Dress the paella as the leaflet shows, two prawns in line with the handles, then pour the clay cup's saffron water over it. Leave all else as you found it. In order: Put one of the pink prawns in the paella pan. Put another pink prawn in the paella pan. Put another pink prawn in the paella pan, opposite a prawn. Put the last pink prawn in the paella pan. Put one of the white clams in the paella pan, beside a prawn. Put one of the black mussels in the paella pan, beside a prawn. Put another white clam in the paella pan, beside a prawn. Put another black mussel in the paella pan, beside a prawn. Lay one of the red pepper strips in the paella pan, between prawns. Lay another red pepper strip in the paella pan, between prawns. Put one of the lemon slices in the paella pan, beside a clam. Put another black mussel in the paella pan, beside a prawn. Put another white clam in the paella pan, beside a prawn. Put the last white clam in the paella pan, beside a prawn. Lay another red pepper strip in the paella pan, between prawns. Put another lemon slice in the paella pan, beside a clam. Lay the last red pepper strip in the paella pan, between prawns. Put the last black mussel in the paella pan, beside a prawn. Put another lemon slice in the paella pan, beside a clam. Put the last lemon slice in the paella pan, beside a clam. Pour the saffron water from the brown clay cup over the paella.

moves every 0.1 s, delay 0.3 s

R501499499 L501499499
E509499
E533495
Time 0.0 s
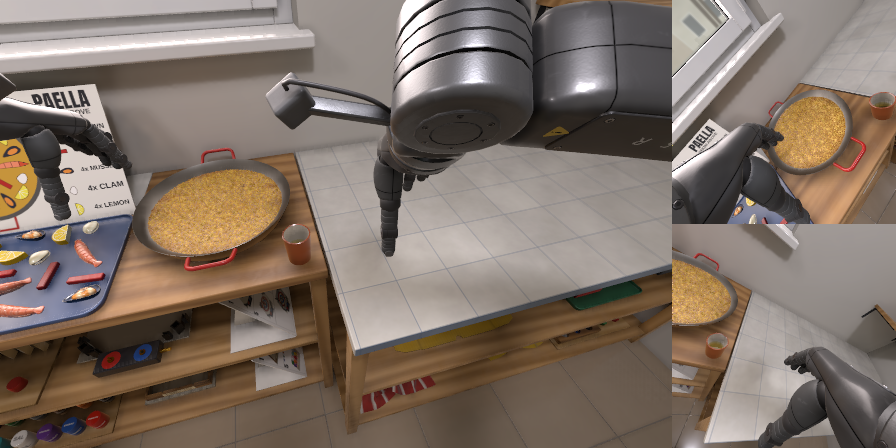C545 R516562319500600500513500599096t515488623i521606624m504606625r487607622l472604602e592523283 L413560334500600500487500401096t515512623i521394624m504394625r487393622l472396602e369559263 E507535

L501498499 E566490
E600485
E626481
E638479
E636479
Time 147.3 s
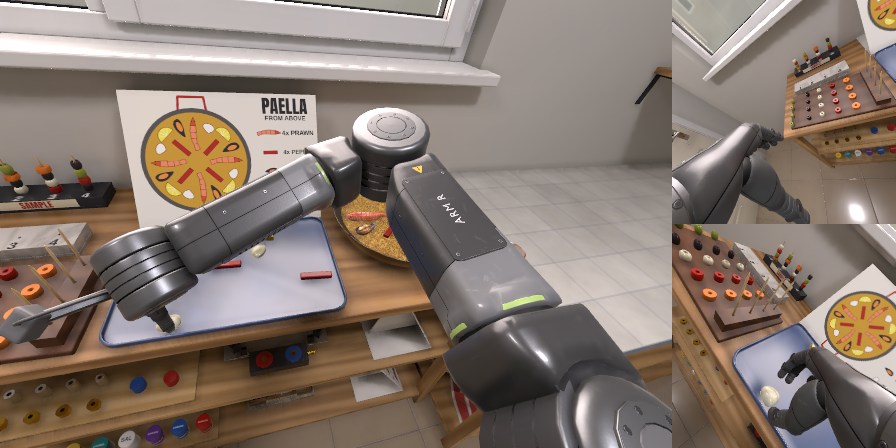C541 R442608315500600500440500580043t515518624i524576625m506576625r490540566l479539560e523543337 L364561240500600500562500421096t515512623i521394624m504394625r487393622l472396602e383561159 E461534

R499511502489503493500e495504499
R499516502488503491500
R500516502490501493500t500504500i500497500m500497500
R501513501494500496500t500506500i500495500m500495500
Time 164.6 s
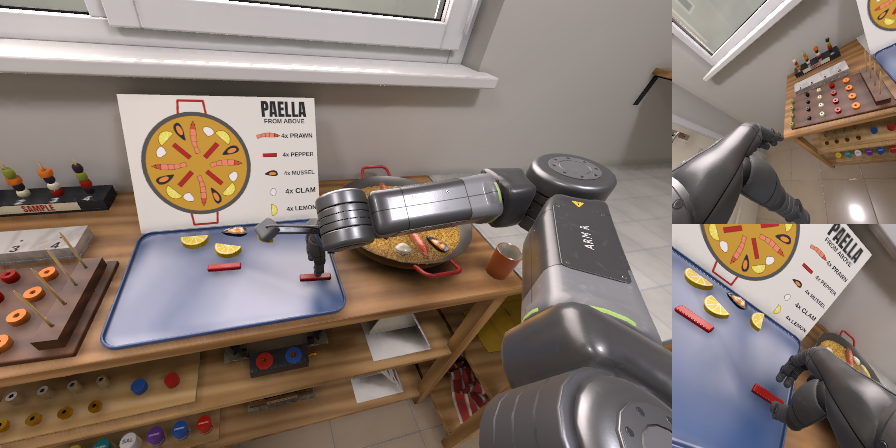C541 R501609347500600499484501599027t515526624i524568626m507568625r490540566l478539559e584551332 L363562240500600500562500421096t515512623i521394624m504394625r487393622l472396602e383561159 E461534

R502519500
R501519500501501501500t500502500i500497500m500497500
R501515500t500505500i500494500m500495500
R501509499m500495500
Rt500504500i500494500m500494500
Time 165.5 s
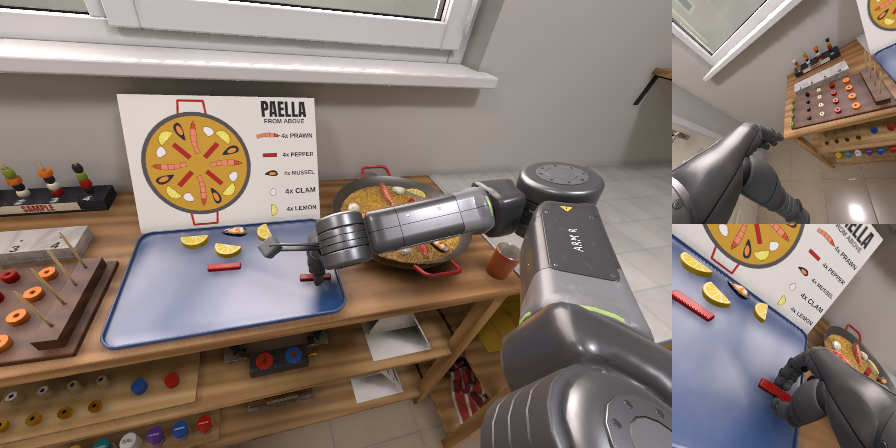C541 R502617347500600500485500599015t516531624i524561626m507561626r490540566l478539559e583554333 L363562240500600500562500421096t515512623i521394624m504394625r487393622l472396602e383561159 E461534

Rt501511497i499496498m499496498r500500497l501500498
Rt502515495i499495498m499495497
Rm500495497r500500497l501500497
Rt501514496i498493498m500493497r500500497
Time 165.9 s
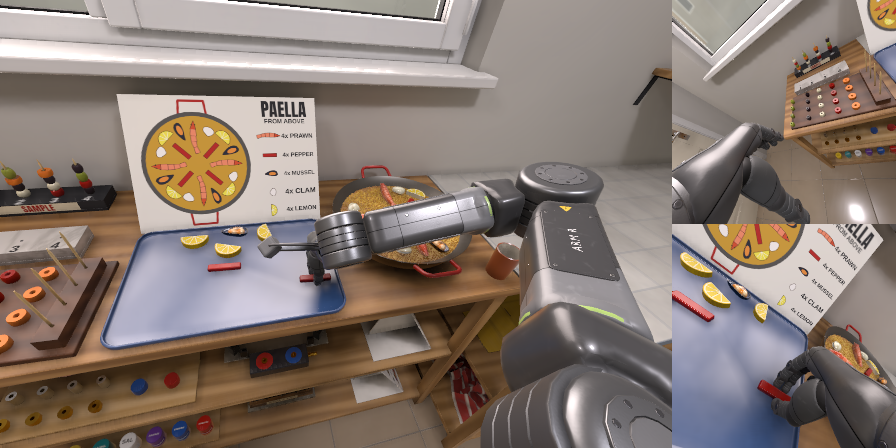C541 R502617347499600500485500599012t515531625i524558626m506558626r490540566l478539559e583554333 L363562240500600500562500421096t515512623i521394624m504394625r487393622l472396602e383561159 E461534

R501495499r500500497l501500498
R501487499i498492497r500500497l500500498
R503475501500501500500
R507463504500502500500r500501497l500500498
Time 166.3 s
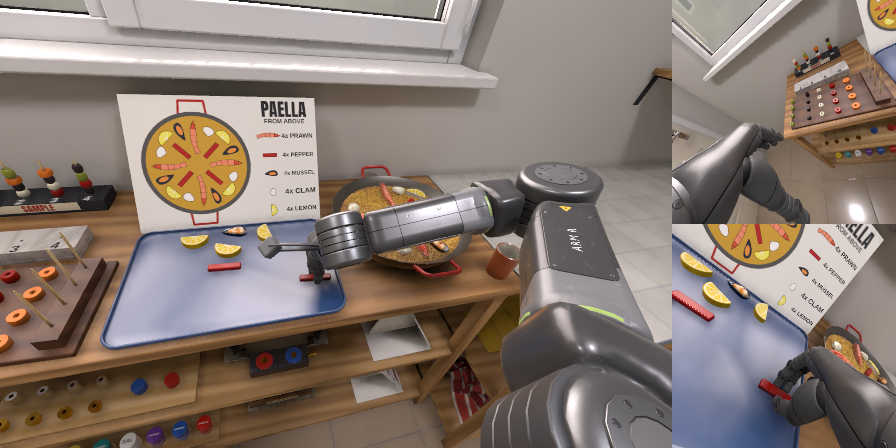C541 R502617347500600500485500599010t515533624i524558626m506558625r490540562l479539556e583554333 L363562240500600500562500421096t515512623i521394624m504394625r487393622l472396602e383561159 E461534

R516460510500505500500
R528466517500508500500i499493498r500501498l500501498
R541477525500512499500
R552488531500515499500
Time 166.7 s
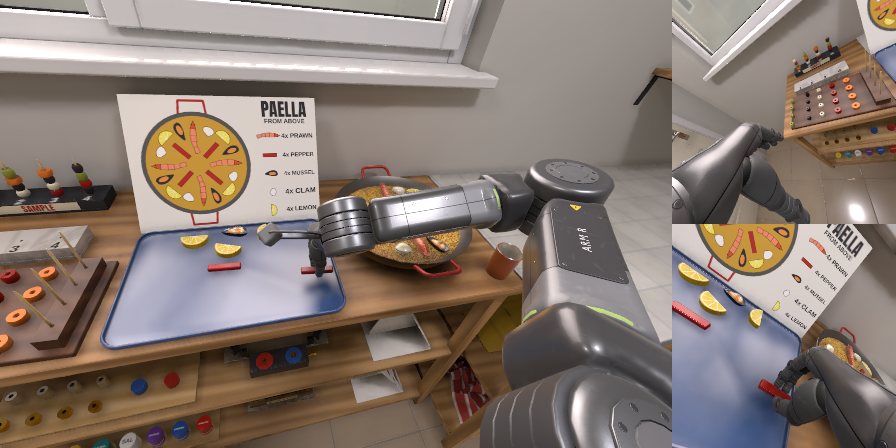C541 R503607348499600500487500599010t515533624i523557625m506558625r490540559l479539554e587551331 L363562240500600500562500421096t515512623i521394624m504394625r487393622l472396602e383561159 E461534

R558496535500517500500r500501499l500501499
R561499537500518500500
R562499538500518500500
R562499538500518499500r499501499l500501499e522511478
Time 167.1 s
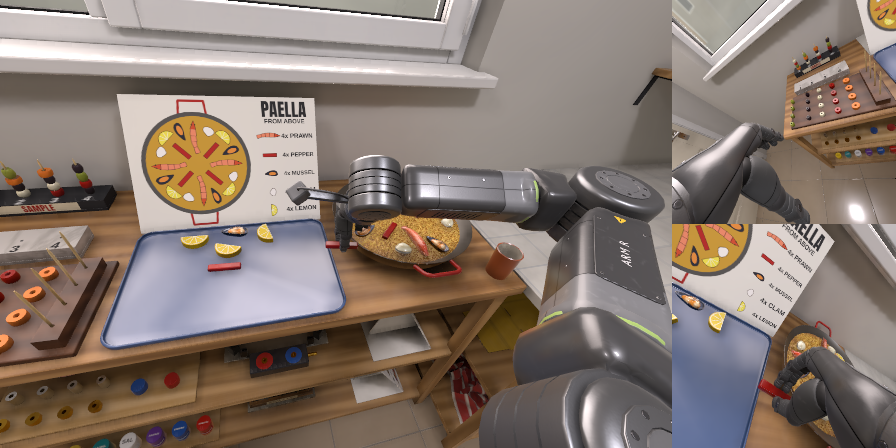C541 R519600358500600500504500600010t515533624i524557626m506558626r490541557l478540552e599553322 L363562240500600500562500421096t515512623i521394624m504394625r487393622l472396602e383561159 E461534

R561499538501518499500e517510482
R561500537500518499500e512509486
R557503535501517500500e509505489
R550510530501515500500e506504493
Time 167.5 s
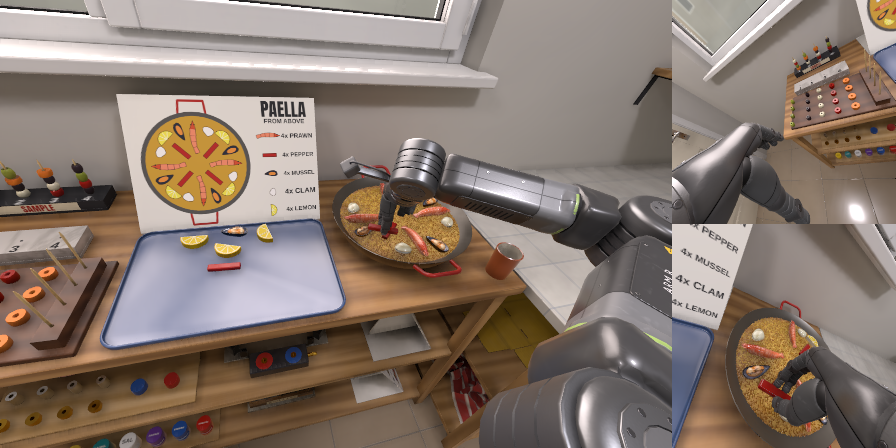C541 R543599372500600499528501596010t515533624i524557626m506558626r490542556l478542551e608556313 L363562240500600500562500421096t515512623i521394624m504394625r487393622l472396602e382561159 E461534

R538512523501512499500e503503496 Le502497498
R526508515500508499500
R513502509
R506501503
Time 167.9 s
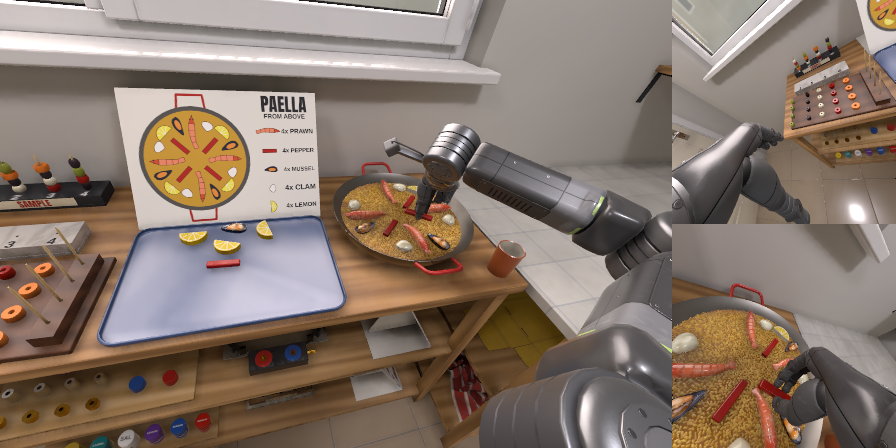C541 R563599383500600500546500589010t515533624i524557626m506558626r490542556l478542551e611557309 L364560239500600500562500421096t515512623i521394624m504394625r487393622l472396602e383561159 E461534

R501499501501501500500
hold
R499499499
hold
